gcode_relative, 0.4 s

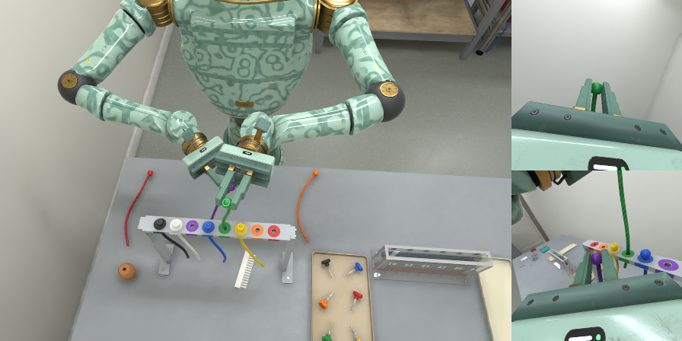R 498 0 371, 70 70 -13, 71 -71 0, 18. L 621 22 546, 94 -23 25, -24 -97 0, 18. Base. Camera 887 94 1109, -51 -4 -86, -7 100 0

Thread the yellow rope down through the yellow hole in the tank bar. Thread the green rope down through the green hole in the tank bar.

T1 G91 G1 X-9.2 Y-71.7 Z18.5 A2.2 B-3.2 C-5.2 S0.4
T2 G91 G1 X-5.7 Y-11.6 Z-55.1 A1.3 B4.8 C0.7 S0.4
